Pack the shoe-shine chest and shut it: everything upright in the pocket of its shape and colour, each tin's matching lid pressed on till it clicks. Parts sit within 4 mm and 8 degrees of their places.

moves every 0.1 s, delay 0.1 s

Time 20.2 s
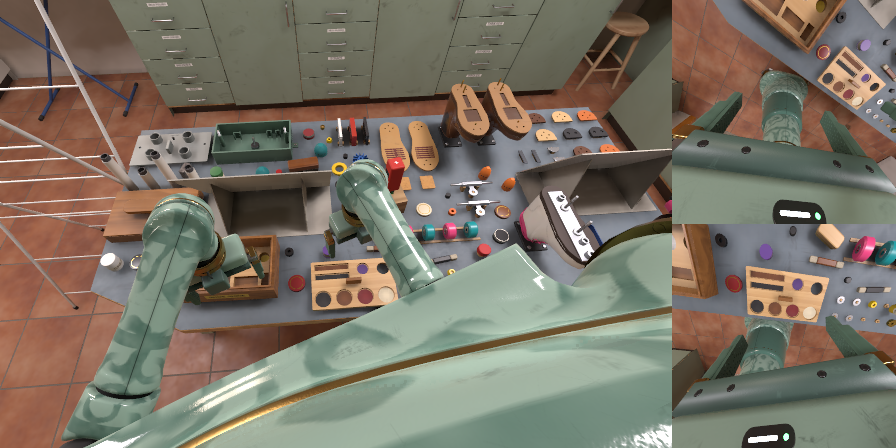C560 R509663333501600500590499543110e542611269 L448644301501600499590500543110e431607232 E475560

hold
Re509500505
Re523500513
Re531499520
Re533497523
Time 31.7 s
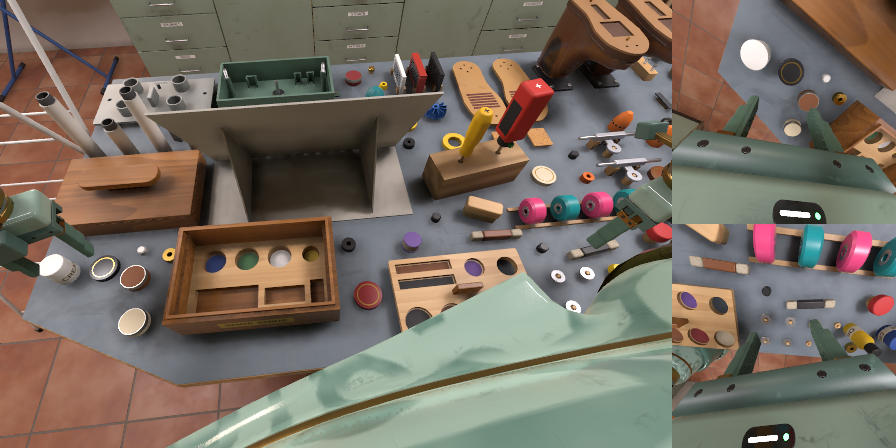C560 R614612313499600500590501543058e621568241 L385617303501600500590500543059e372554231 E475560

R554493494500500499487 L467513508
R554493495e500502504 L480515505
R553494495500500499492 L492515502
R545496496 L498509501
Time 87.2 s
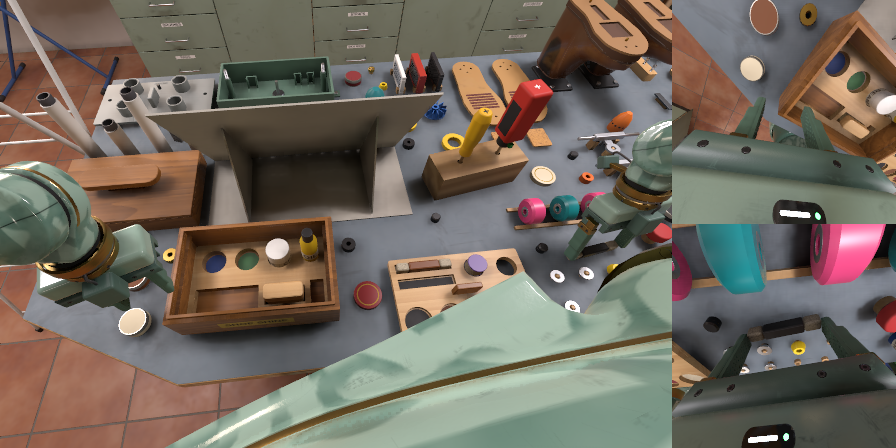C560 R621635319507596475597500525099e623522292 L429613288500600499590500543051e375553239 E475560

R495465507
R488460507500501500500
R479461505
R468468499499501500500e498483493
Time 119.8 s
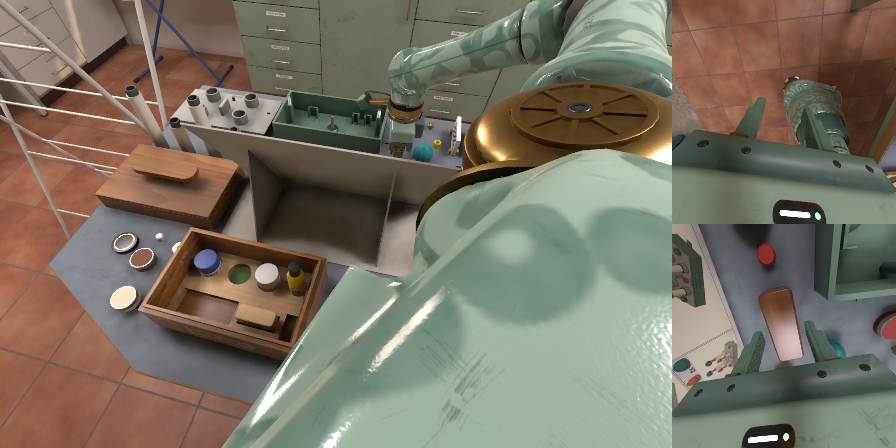C554 R531634390500600500511500599057e572538349 L404617204500600500553500585051e406547132 E443554

hold
hold
R500499499500500500480
hold
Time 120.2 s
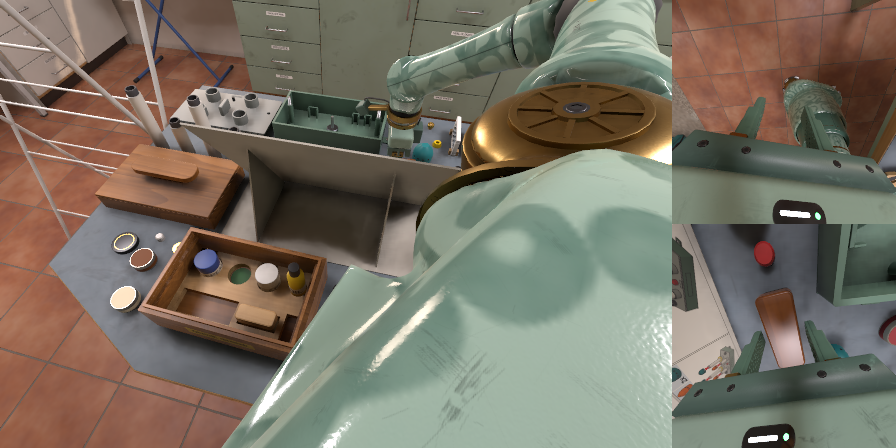C554 R531636391500600500512500599057e571538349 L403617204500600500553500585051e406547132 E443554

R500500500
hold
hold
R500500500500500500493
R500500500500500500504
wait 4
R500493500
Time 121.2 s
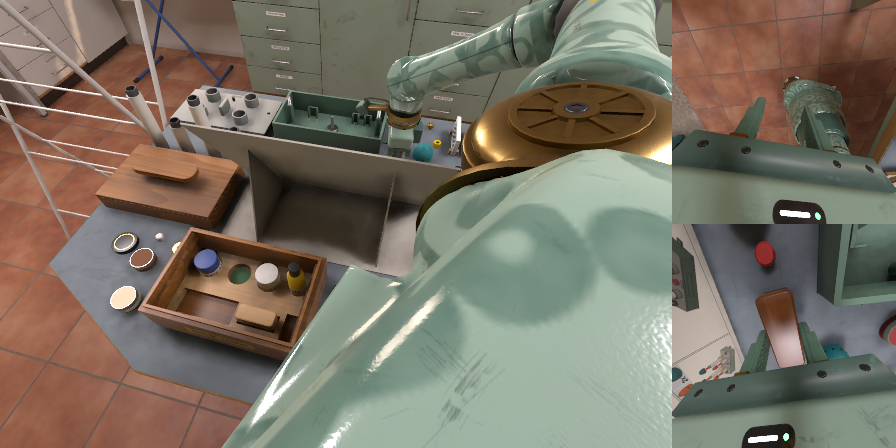C554 R531636391500600500512500599041e571538349 L403617204500600500553500585051e406547132 E443554

R500485500
R501474500e512497491
R501463500e517496489
R499457499e517496488
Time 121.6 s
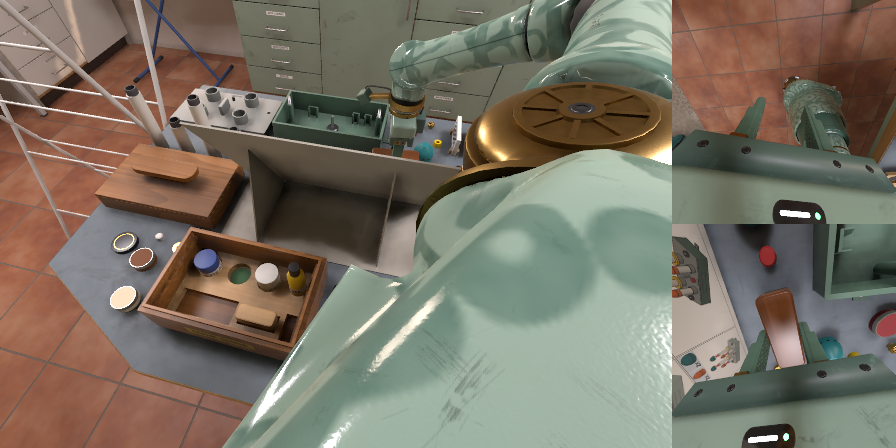C554 R531625390500600500511500599041e576536346 L404616204500600500553500585051e406547132 E443554

R497455498
R494456494
R490456491
R485456487500501500500
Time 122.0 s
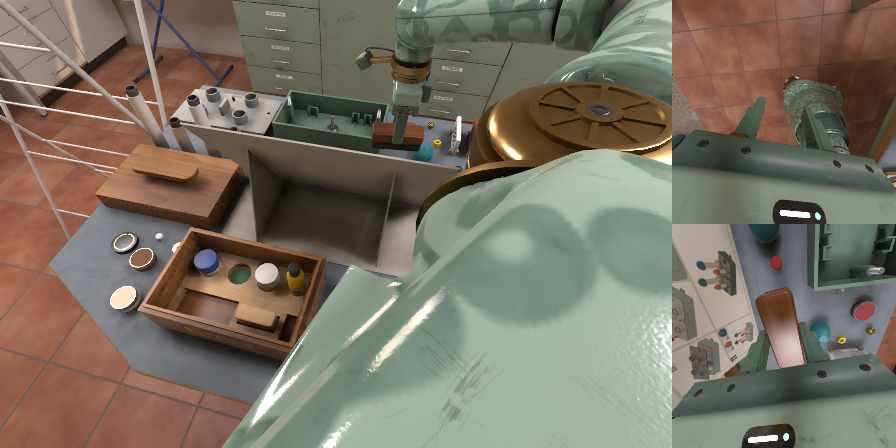C554 R528606388500600500512500599041e581534342 L404617204500600500553500585051e406547132 E443554

R481458482
R476462478
R472465475499501500500
R469467472499502500500
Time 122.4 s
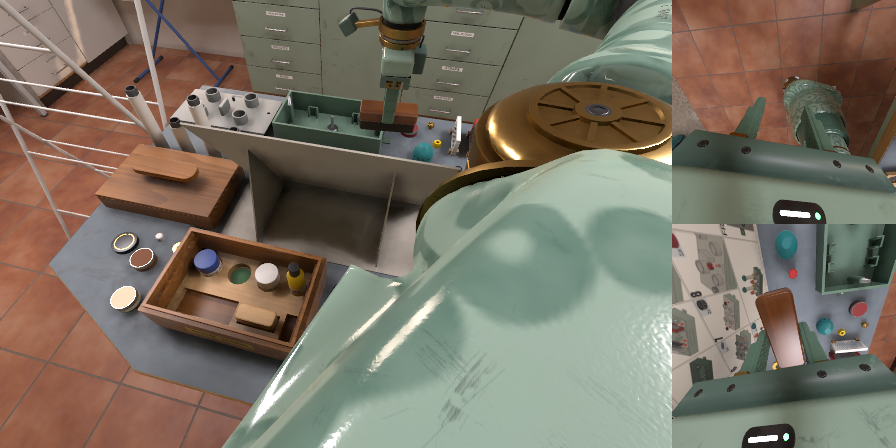C554 R518589379500600500513500599041e581532342 L404617204500600500553500585051e406547132 E443554

R468469471
R467470470500501500500
R467471470500502500500
R466473469
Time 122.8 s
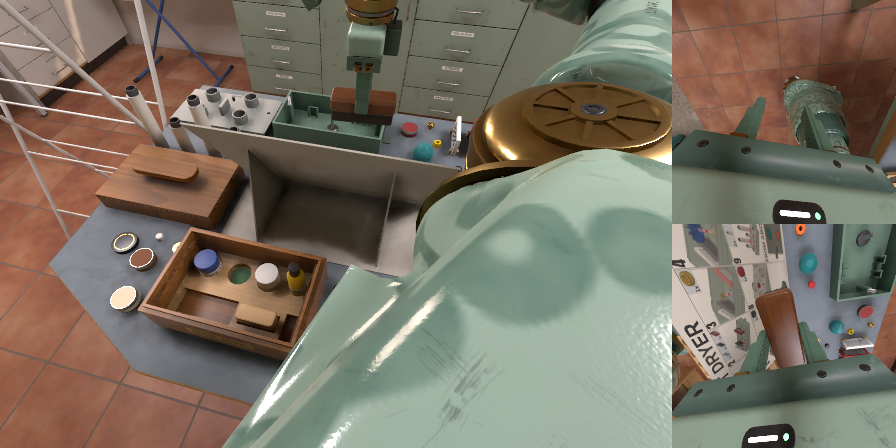C554 R504576367500600501516499599041e573532348 L404617204500600500553500585051e406547132 E443554

R465475468499501500500
R464477467499502500500
R463480467e459500519
R463483466499501501500e457495516
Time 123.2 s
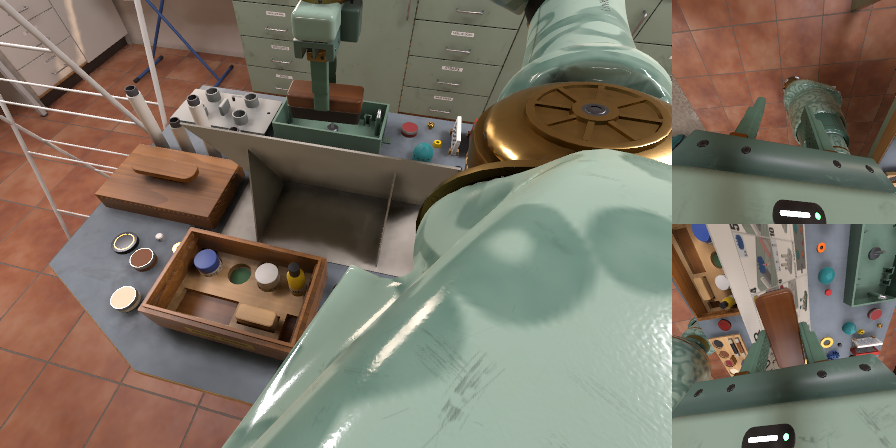C554 R489566352500600500518500598041e557534356 L403617204500600500553500585051e406548132 E443554

R462486465499502501500
R462490465
R461493465498502500500
R461498464
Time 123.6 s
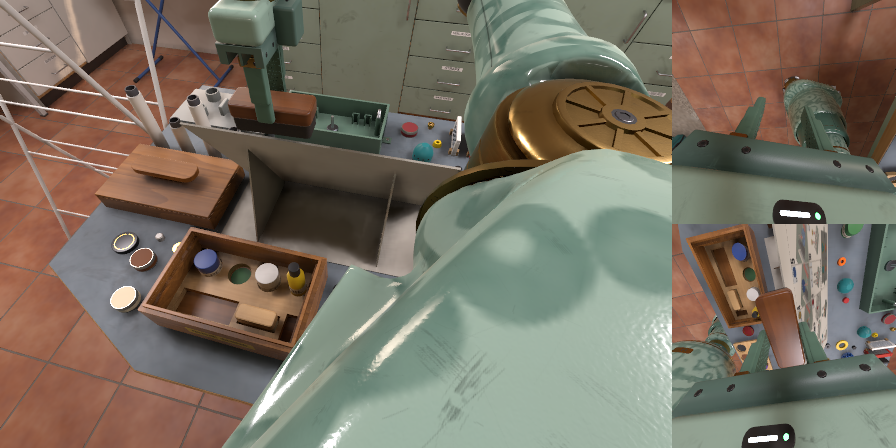C554 R472561337500600499520501598041e536530360 L404617204500600500553500585051e406547132 E443554

R461502464498502501500
R461504464
R461505464498502501500
R461506465498502501500e452506491
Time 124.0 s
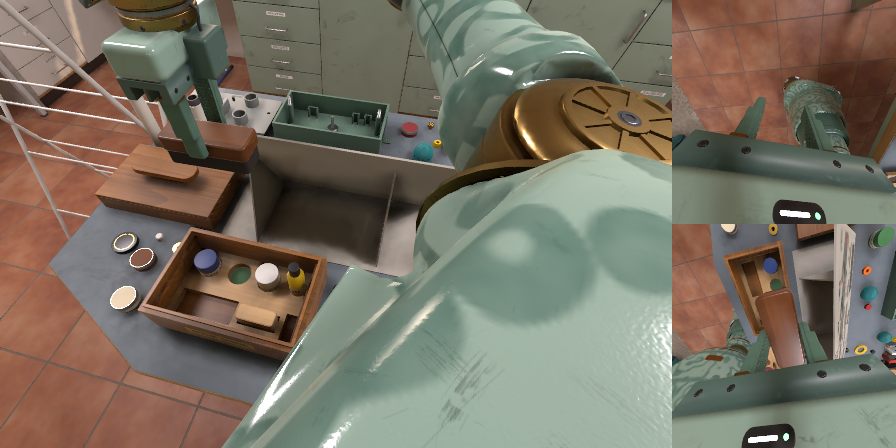C554 R455563321500600497523503597041e515528359 L404617204500600500553500585051e406547132 E443554

R462507466498501502500
R469509471498501502500
R477511478498501501500
R487513487
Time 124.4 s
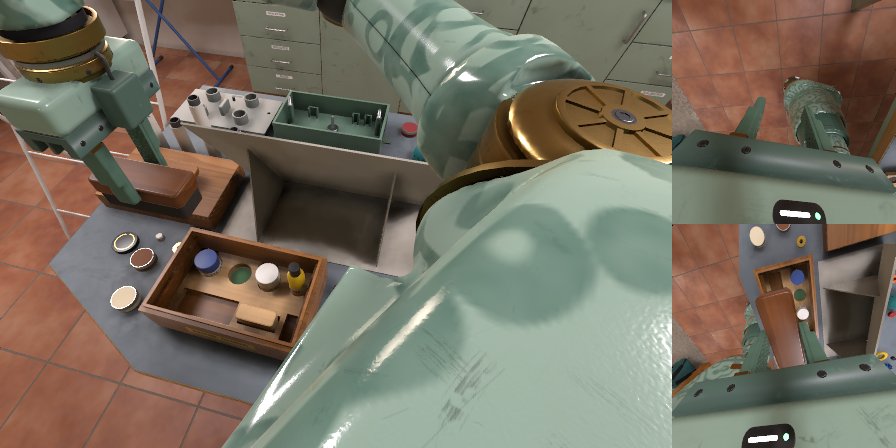C554 R442566309499600495524505597041e498531353 L404617204500600500553500585051e406547132 E443554

R495513495
R499508499
hold
hold
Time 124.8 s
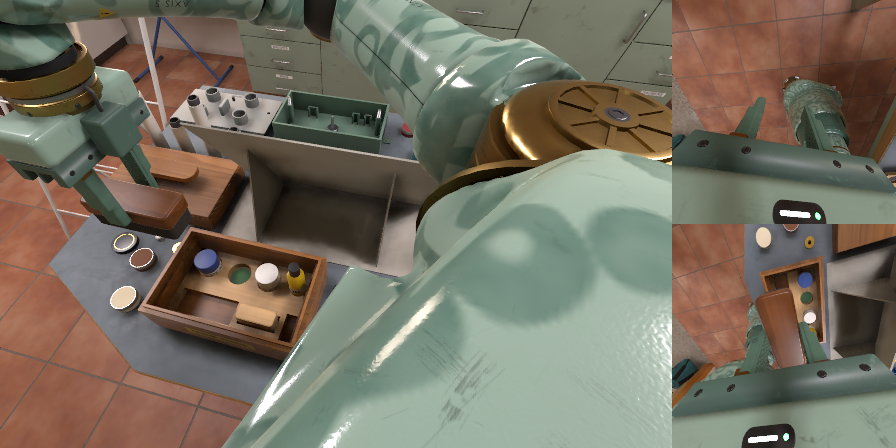C554 R440570307498600494524506597041e496533353 L404617204500600500553500585051e406547132 E443554

hold
R501500500e503489501
Re506475501
Re508467500
Re507467498
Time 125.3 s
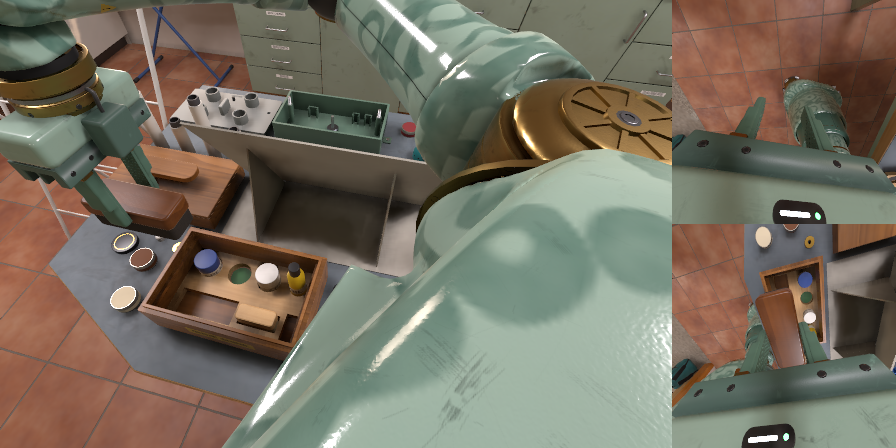C554 R440570307498600494524506597041e498524353 L404617204500600500553500585051e406547132 E443554

Re507466495
Re505466493
Re506464491
R501499500e504465488
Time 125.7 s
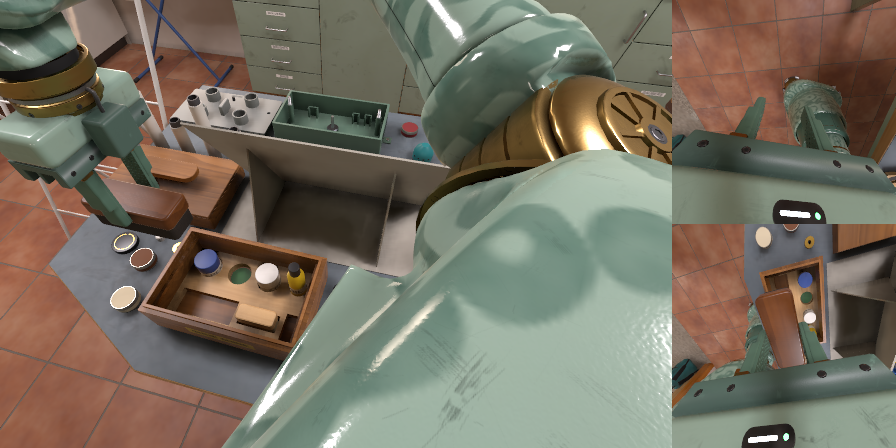C554 R440570307498600494524506597041e501510350 L404617204500600500553500585051e406547132 E443554

Re503466486
Re502472487
hold
hold
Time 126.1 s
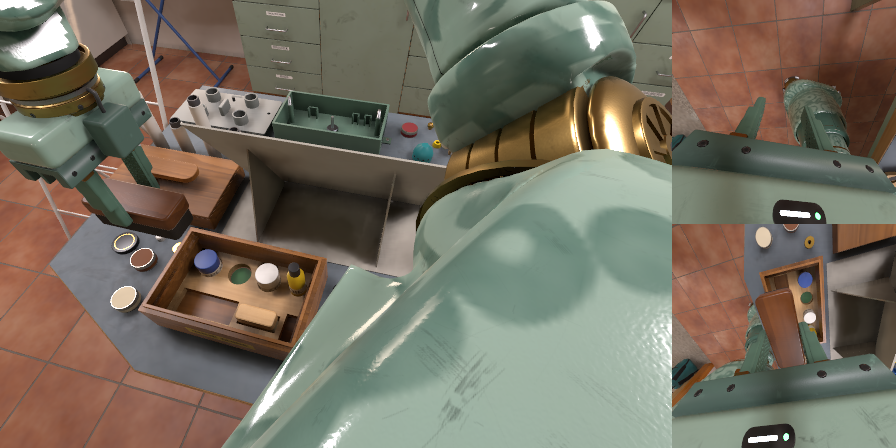C554 R440570307498600494524506597041e502499346 L403617204500600500553500585051e406547132 E443554

R500500501
hold
hold
R501501499500501500500
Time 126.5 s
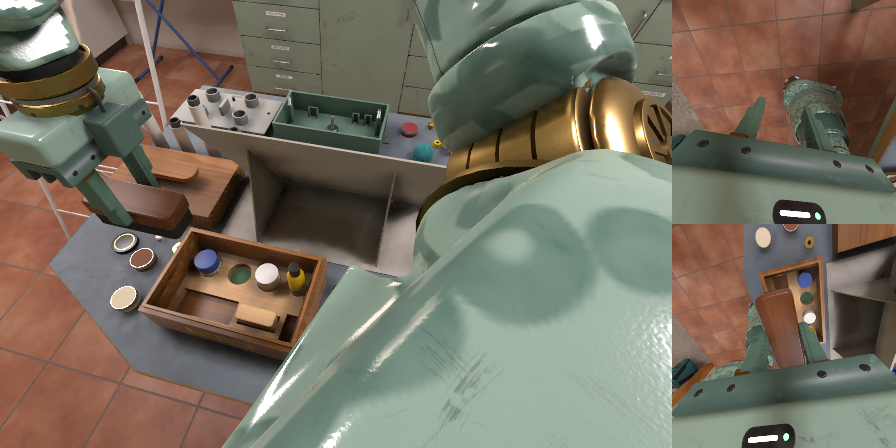C554 R440570307498600494524506597041e502499346 L404617204500600500553500585051e406547132 E443554

R501505499
R501514499
R500524499
R500533498
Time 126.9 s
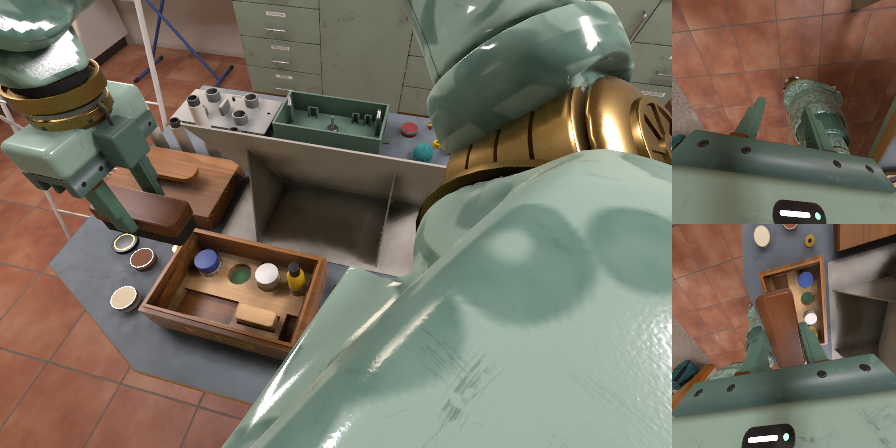C554 R440577307498600494525506597041e500502347 L403617204500600500553500585051e406547132 E443554

R500538497
R500540497500500500500
R500539497
R500539498
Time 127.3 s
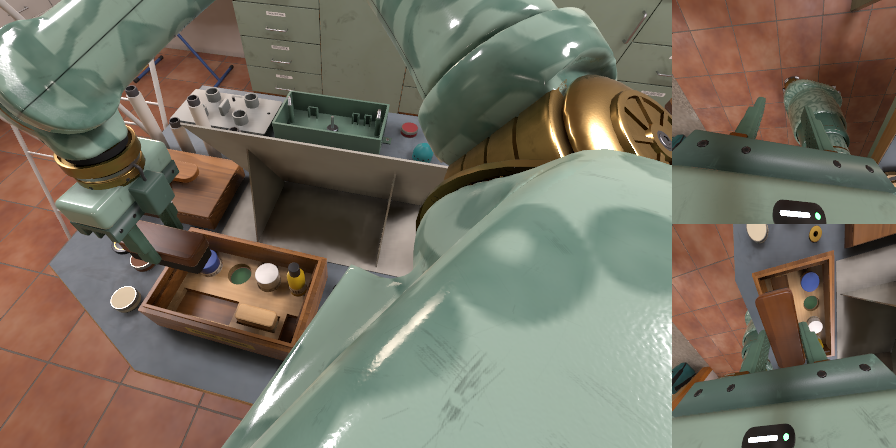C554 R440594306499600494525506597041e495511348 L404617204500600500553500585051e406547132 E443554

R500539498e488520500
R500538497
R500536497
R500529498
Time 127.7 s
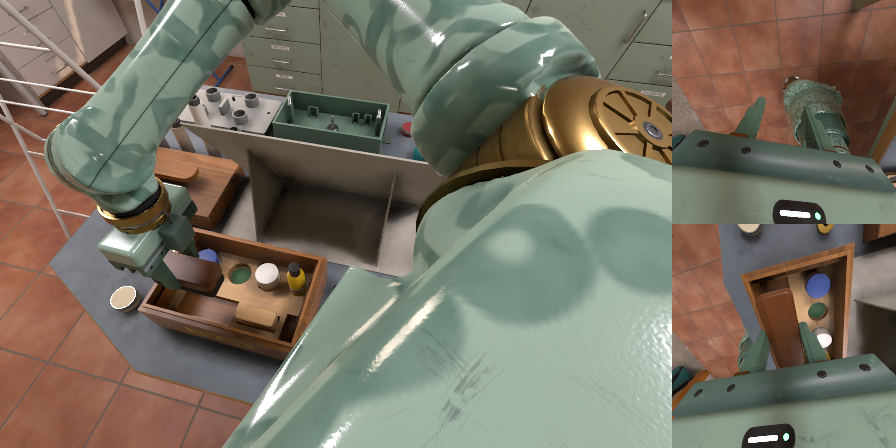C554 R440611305499600494525506597041e490521347 L404617204500600500553500585051e406547132 E443554

R500521499
R500511499
R500504500
hold
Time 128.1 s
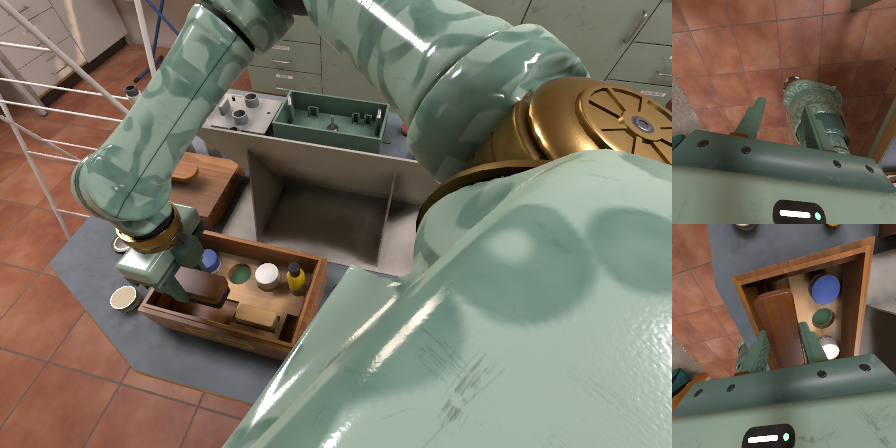C554 R440617304498600494525506597041e488525347 L404617204500600500553500585051e406547132 E443554

hold
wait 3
R499504499
R498509499
R498516499
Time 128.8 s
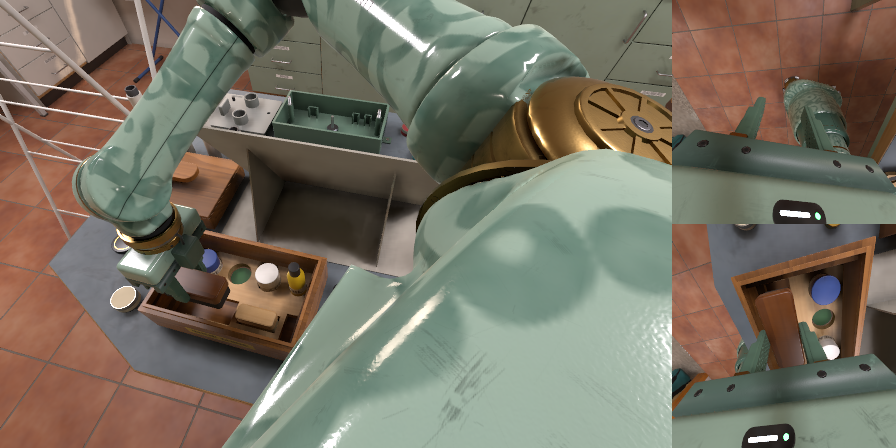C554 R439619304499600494525506597041e487526347 L404617204500600500553500585051e406547132 E443554

R499520498
R500520499500501500500
R501515499
R500508499
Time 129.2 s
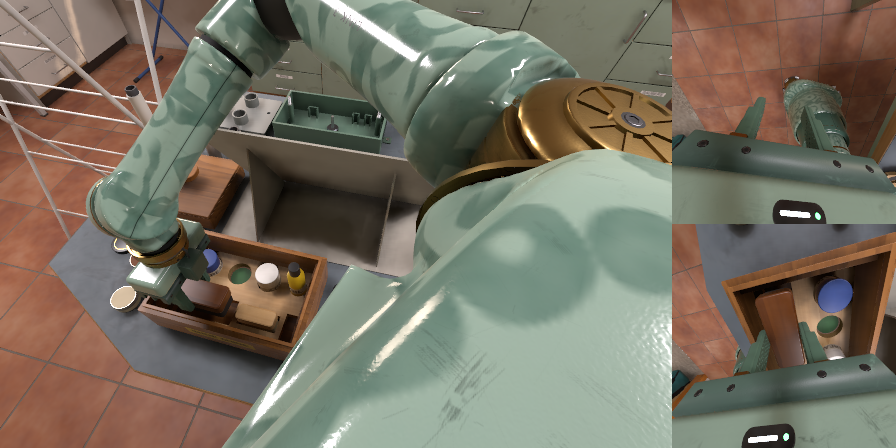C554 R439627304499600494526506596041e485532346 L404617204500600500553500585051e406547132 E443554

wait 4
R501500500
hold
hold
R500499500
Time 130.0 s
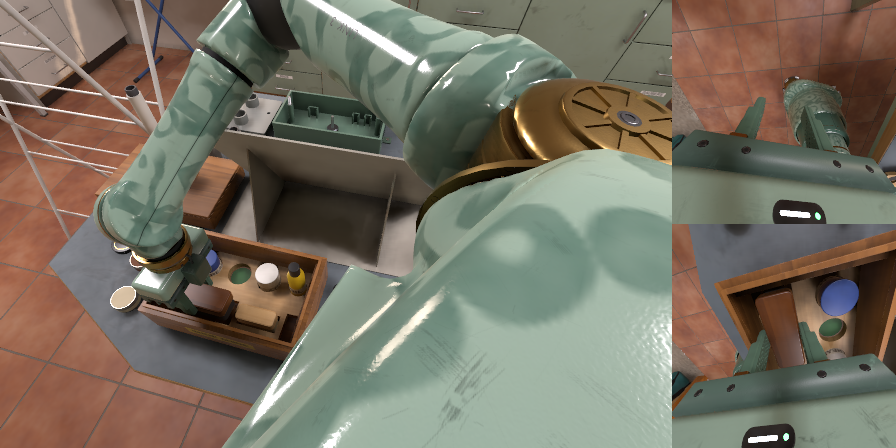C554 R439628304499600494526506596041e485533346 L404617204500600500553500585051e406547132 E443554

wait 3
R501500500
R501502500
R500504500
R500505500500499500500
R500505500
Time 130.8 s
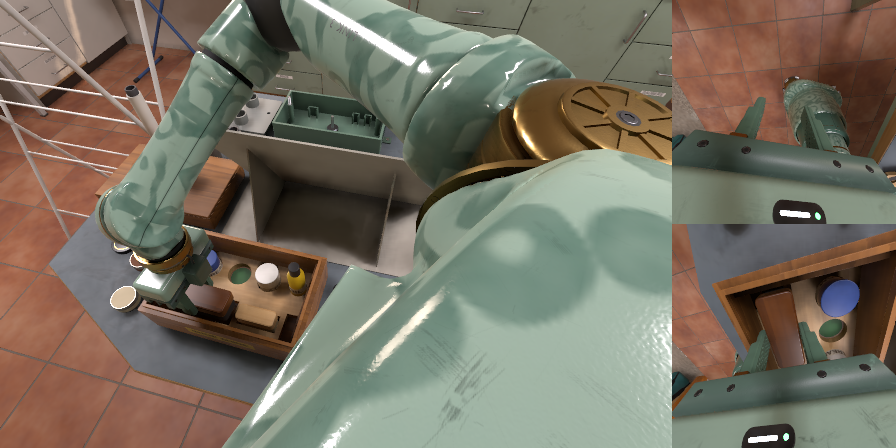C554 R439630304499600494526506596041e484534346 L404617204500600500553500585051e406547132 E443554

R500505500
R500504499
R501504499
R501505499
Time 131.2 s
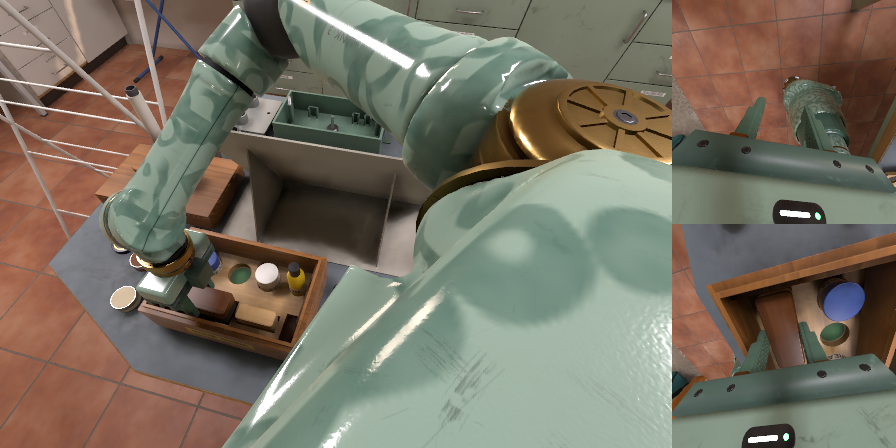C554 R439632304499600494525506597041e484535345 L404617204500600500553500585051e406547132 E443554

R500504500
R500502500
hold
hold
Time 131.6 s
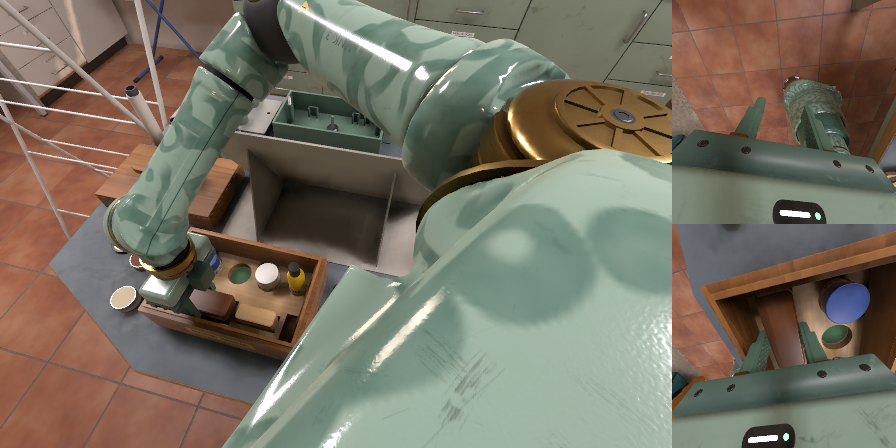C554 R439634304499600494525506597041e484536345 L404617204500600500553500585051e406547132 E443554

R501500500500500500510
R500500500500500500505
R500499499
R501493500
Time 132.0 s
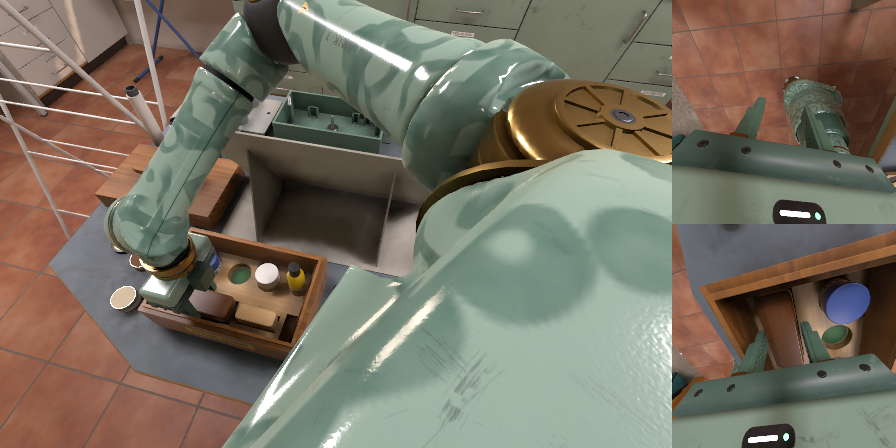C554 R439634304499600494525506597046e484536345 L404617204500600500553500585051e406547132 E443554

R501485501
R501474501
R501463502
R501457502
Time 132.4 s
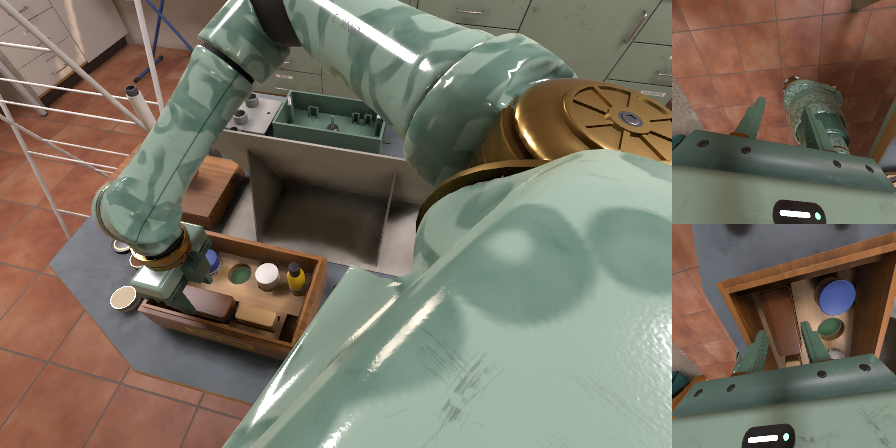C554 R439623304498600494525506597046e486529347 L404617204500600500553500585051e406547132 E443554

R501455503
R501456503
R501456502
R501455502
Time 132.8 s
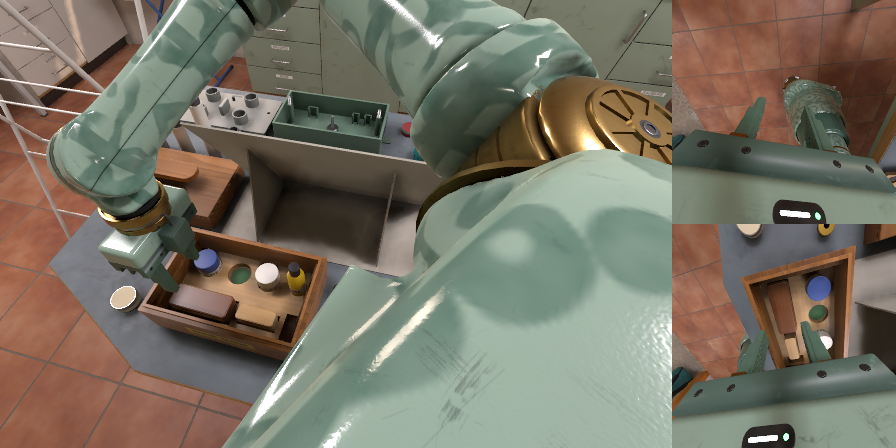C554 R439603305498600494525506597046e492517348 L404617204500600500553500585051e406547132 E443554

R501455502e512471497
R501456502
R501456502
R500456503
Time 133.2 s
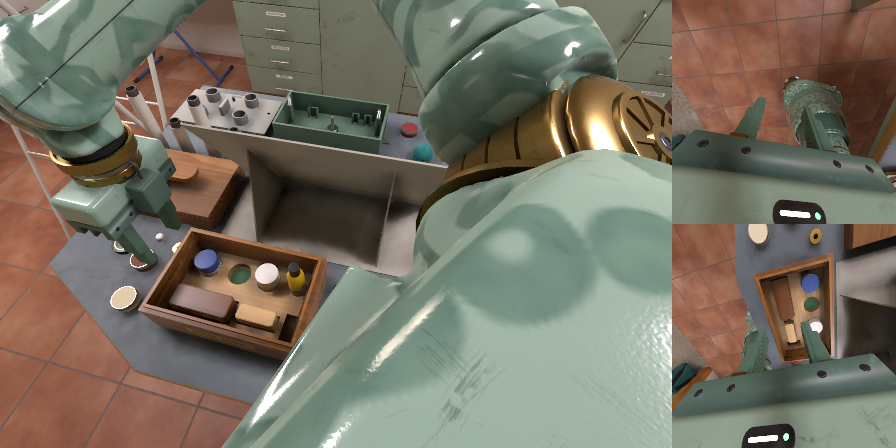C554 R439584306498600494525506597046e497505347 L403617204500600500553500585051e406548132 E443554

R500455503
R502456503
R502456505500501500500
R505458512500503500500
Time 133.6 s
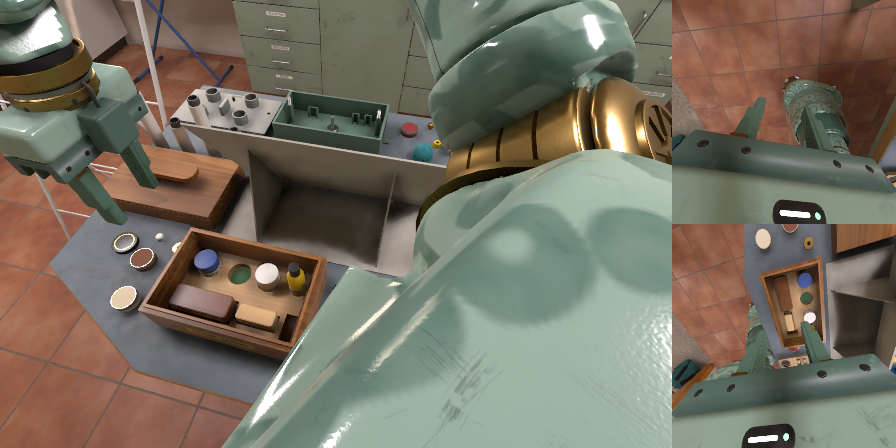C554 R440565308498600494525506596046e504496345 L404617204500600500553500585051e406547132 E443554

R509462521501505499500
R514475532501508499500
R518490541501511499503
R521504545501512499500
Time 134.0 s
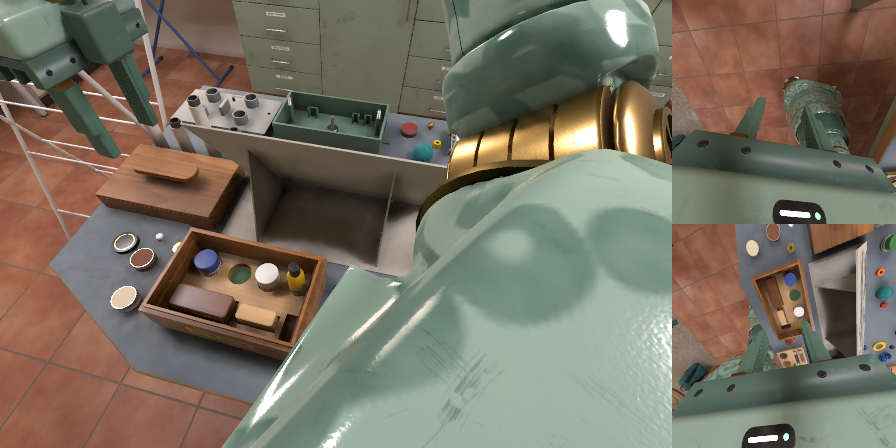C554 R445553321498600495536505593049e515494347 L403617204500600500553500585051e406547132 E443554

R521513547501513499500
R521518546501513499500
R521520546501512499500e524529516
R522520546502512499500e523529514
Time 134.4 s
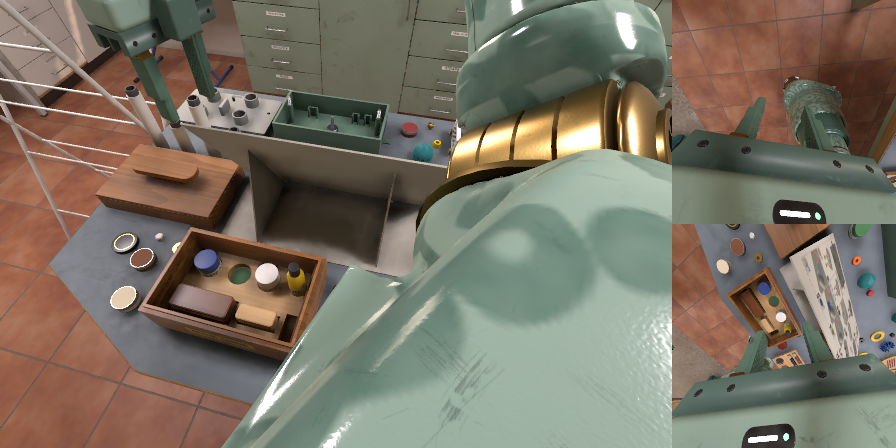C554 R454560342498600496553504585049e526503354 L404617204500600500553500585051e406547132 E443554

R522520546502513499503
R523519544502513499500e522521507
R525519543502513499500e522526507
R527519542503513499500e524522504
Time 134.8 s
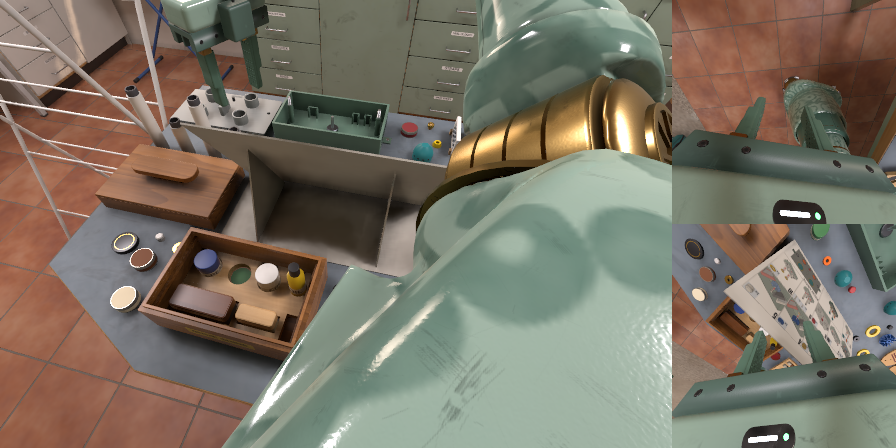C554 R464569361499600498569502573052e537514357 L404617204500600500553500585051e406547132 E443554

R529520541503513500500
R531520540503513500500
R533519538503513500503e523523500
R534519536504513500500
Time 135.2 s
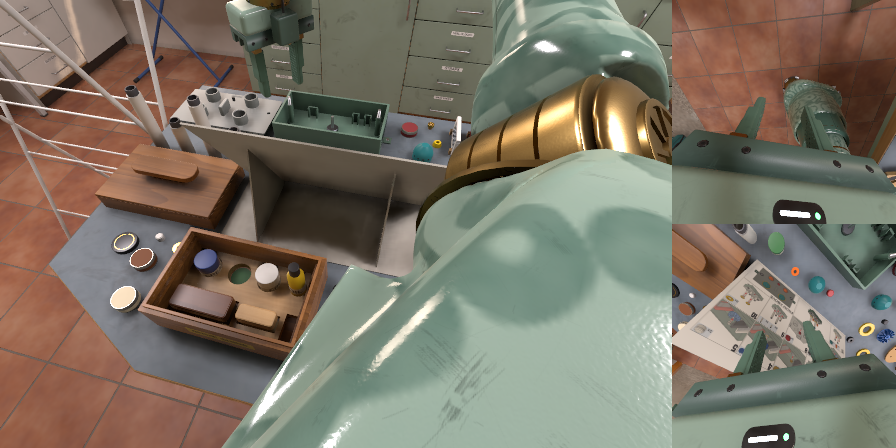C554 R477577379499600502582499558054e547522358 L404617204500600500553500585051e406547132 E443554

R536520535504513500500
R538519532504513500500
R540519531504513500500
R541519529505513500500
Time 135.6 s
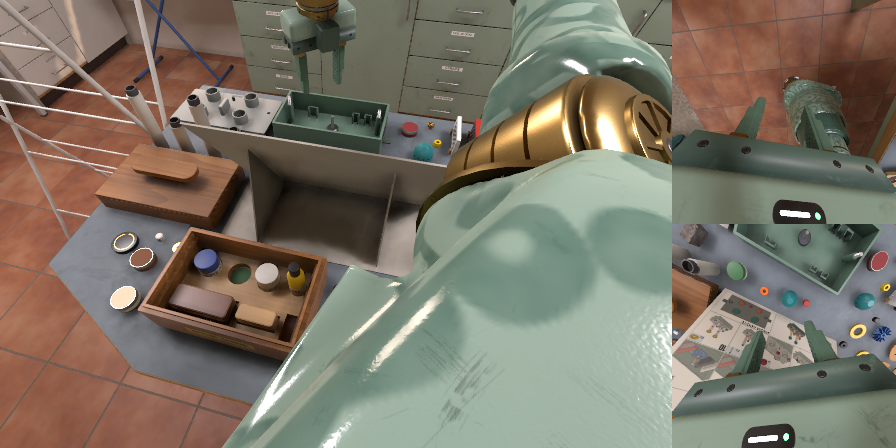C554 R494586394500600507592497540055e558530356 L404617204500600500553500585051e406547132 E443554

R542519527505513500500
R544519526505513501503
R544518524506512501500
R545518523506512501500
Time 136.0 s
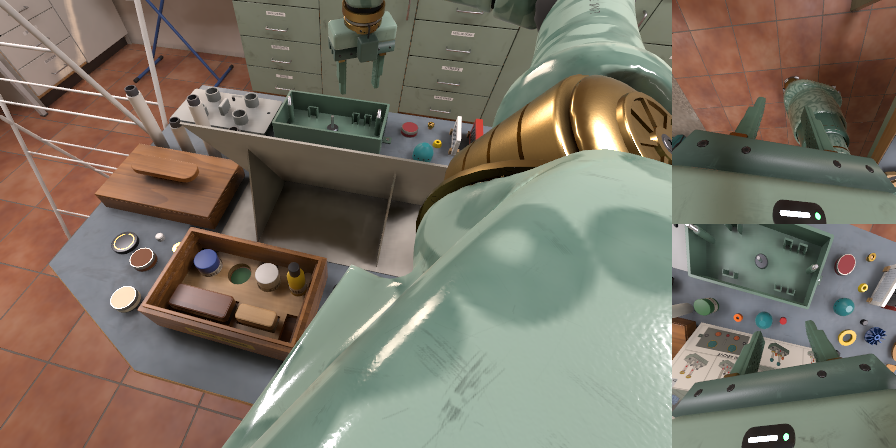C554 R513595405501599515598496521058e568537351 L404617204500600500553500585051e406547132 E443554

R544518523505512502500
R544519524505512502500e514513489
R543519523506512502500
R540523522505511502503
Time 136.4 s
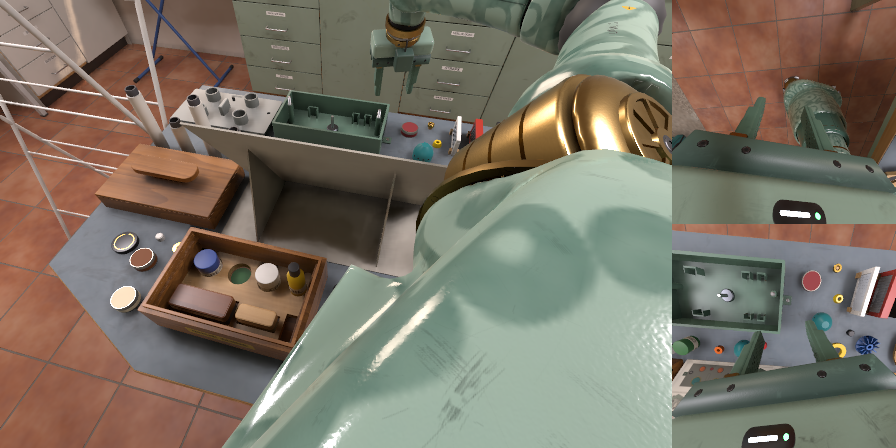C554 R532603416501598522600498503058e575542347 L404617204500600500553500585051e406547132 E443554

R536528522504510501500
R527534521503507501500e492492507
R519538518503505501500e484489512
R511540515502503501500
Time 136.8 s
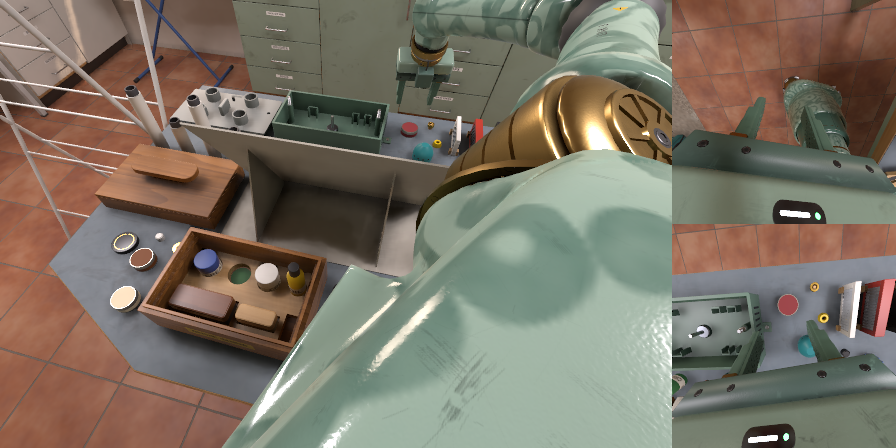C554 R545618425503597525600500491061e571540349 L403617204500600500553500585051e406547132 E443554

R505539513e467498518
R501532510501500500500e471506513
R499523507e479511509
R499513503
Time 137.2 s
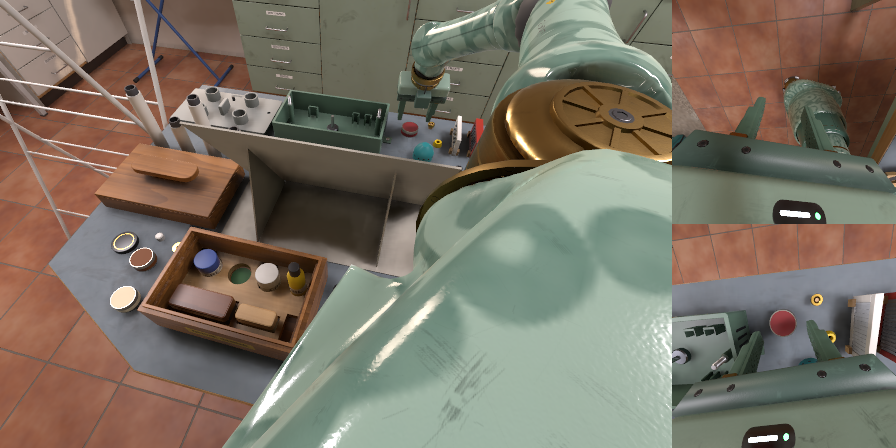C554 R547631429503596527599500490061e560541354 L404617204500600500553500585051e406547132 E443554

hold
hold
R499500499
hold
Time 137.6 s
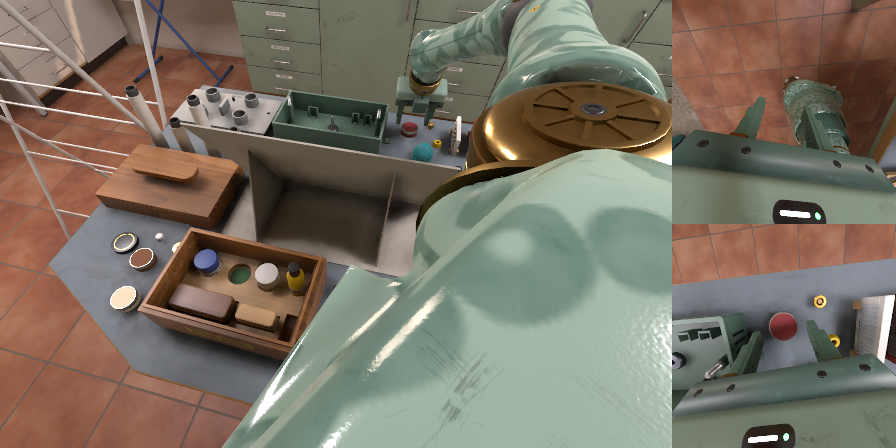C554 R547633430503596527599500490061e559542355 L404617204500600500553500585051e406547132 E443554

hold
hold
R500506501
R500512503
R500514504
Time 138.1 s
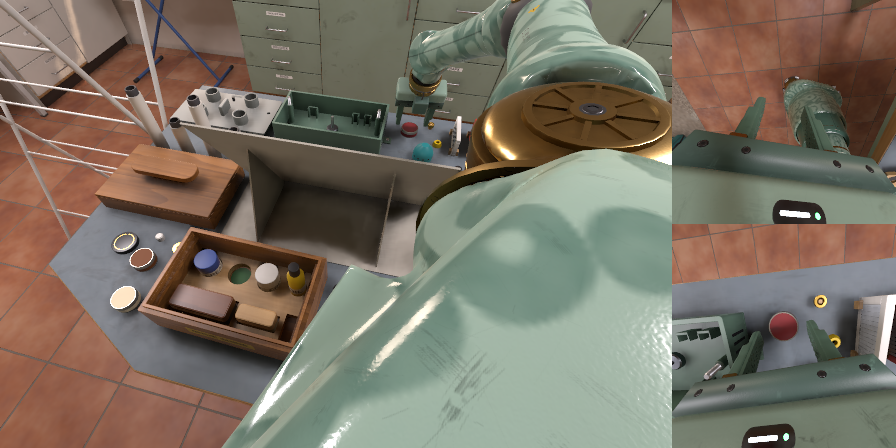C554 R547635430503596527599500490061e556543356 L404617204500600500553500585051e406547132 E443554

R500513503499501500500
R500508501
hold
hold
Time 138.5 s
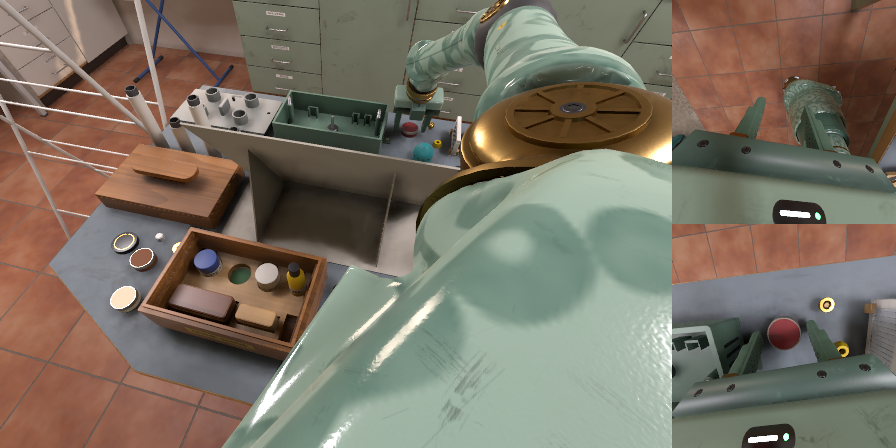C554 R547639431503597526599500489061e552547357 L404617204500600500553500585051e406547132 E443554

R501499500501500500478
hold
hold
hold
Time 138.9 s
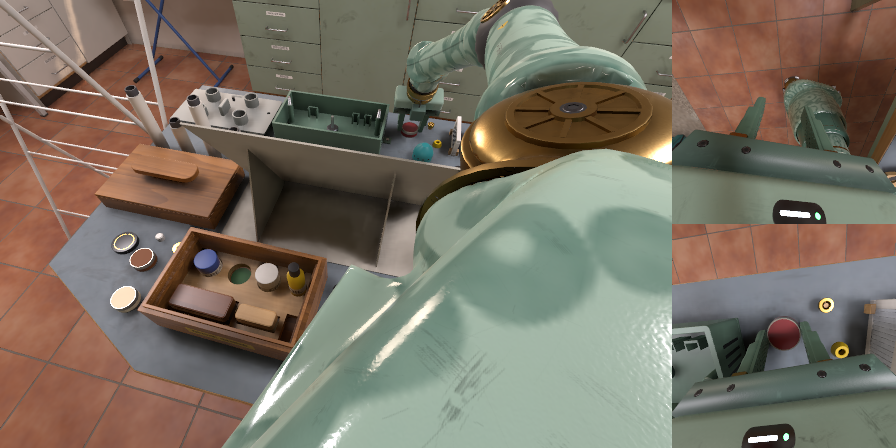C554 R547639431503596527599500489043e553546357 L404617204500600500553500585051e406547132 E443554

hold
R500499500500500500494
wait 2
R499493498 L500498501500502500500
R499485496 L499495503500505500500
R499473492 L498490505500510500500
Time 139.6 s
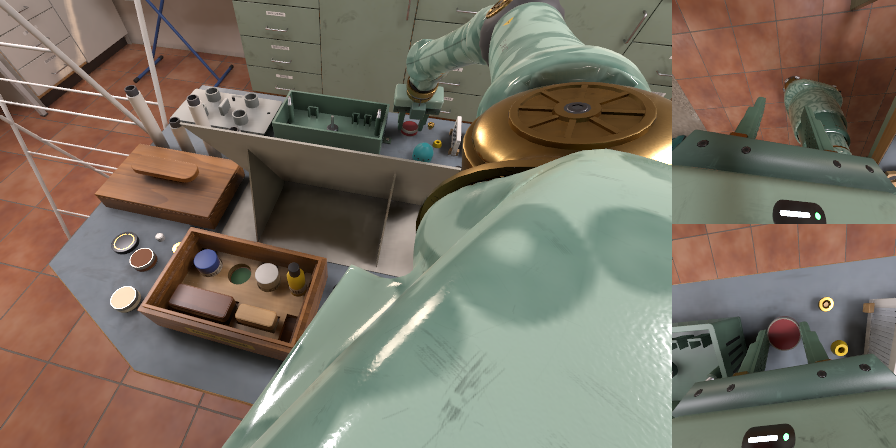C554 R546636430503596527599500489043e556544356 L403616204500600500556500583051e405547132 E443554

R498463488 L498486507500514500500
R494458485 L498483509500517500500
R490457483499500500500 L497483510500519500500
R484458480 L496483510500519500500
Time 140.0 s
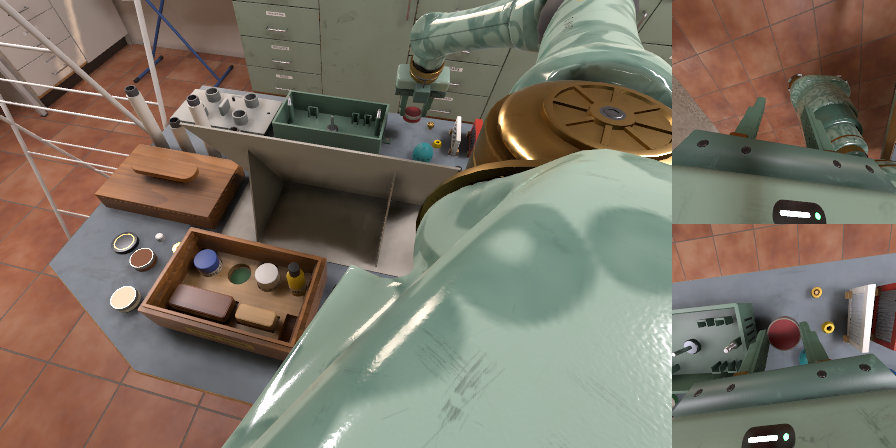C554 R544619424503596527599500489043e570538350 L402609208500600500574500567051e403546136 E443554

R479460478500501500500 L497482510500519499500
R474463475 L497482510500519499500
R470466473499501500500 L497482510501518500500
R466468472499501500500 L497482511501518500500
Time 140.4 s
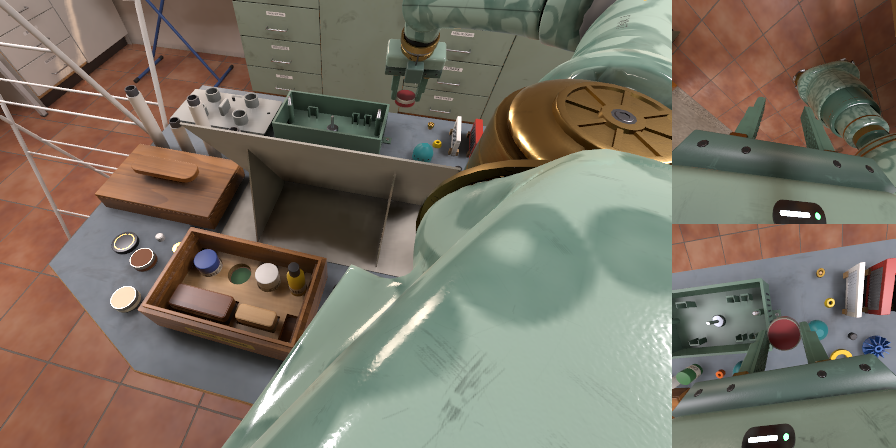C554 R533603414503596527599500488043e577537345 L401601213500600500590500543051e400545140 E443554

R465470472499501500500 L496482510500519500500
R464471471499501500500 L496482510500519500500
R464470471499501500500 L497482510500518500500
R464470471499501500500 L497483510500518500500
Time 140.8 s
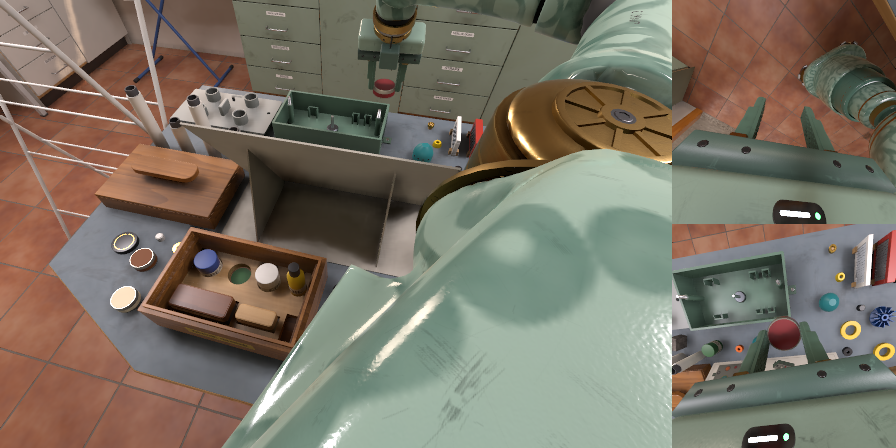C554 R518590402503596527599500486043e576536346 L399593217500600500599500516051e397542144 E443554

R463471471499501500500 L497482510500519500500
R463471470499502500500 L497482511500519500500
R463471470 L496482511500518500500
R463470470 L497482510500518500500
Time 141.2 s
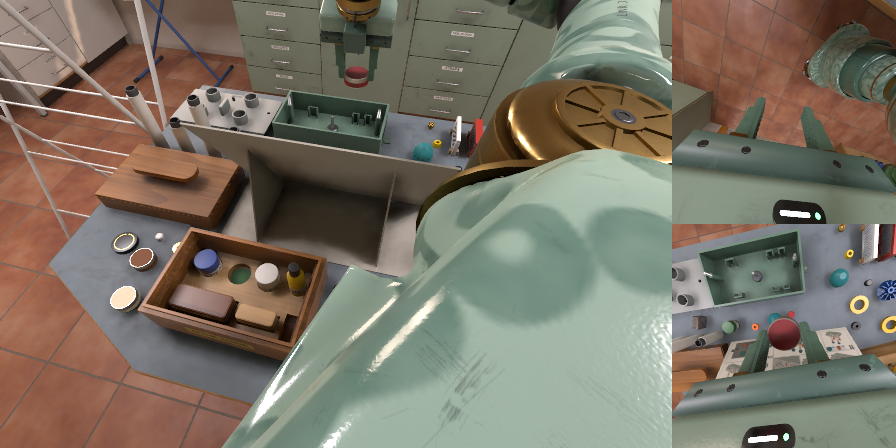C554 R502577389504596527599501483043e568534351 L398585222500600500599500487051e394540150 E443554

R464470471499501499500 L497482510500519500500
R466473473 L497482510500519500500
R469476476499501500500e470488511 L496482511500518500500e496496507
R478482482 L497482510500518500500e496494512
